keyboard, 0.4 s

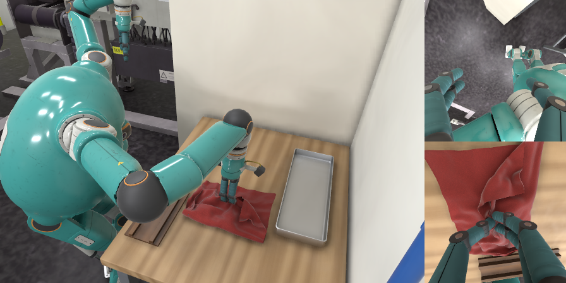R 57 657 614, -3 100 -9, -35 -9 -93, 0, tips 0 -8 146, 12 3 147, -12 5 147. L -344 482 1231, -9 99 -3, 25 -1 -97, 106, tips 0 62 145, 12 -61 146, -12 -61 146. Base. Camera 1583, 1 60 80, 100 -1 0

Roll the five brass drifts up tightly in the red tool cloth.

R> d3 w7 k1
